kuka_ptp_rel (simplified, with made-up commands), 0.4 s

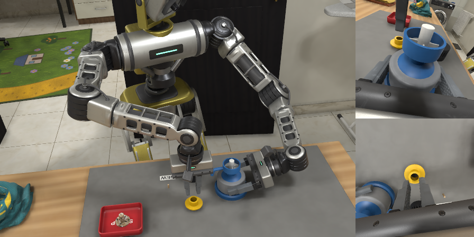R joints 95 20 -104 79 -83 78 -109, 503 -74 77, 0 0 -100, -23 -97 0, 19. L joints 48 24 -49 58 122 -83 87, 483 50 48, -26 -92 -29, -96 27 0, 84. Torso joints 329. Base. Camera 1223 -329 866, -78 25 -58, 34 94 -6

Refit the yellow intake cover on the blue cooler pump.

R: PTP_REL {A1 -0.50, A2 0.04, A3 -0.18, A4 -0.16, A5 -0.26, A6 -0.41, A7 -0.72}
L: GRIP(74.1)
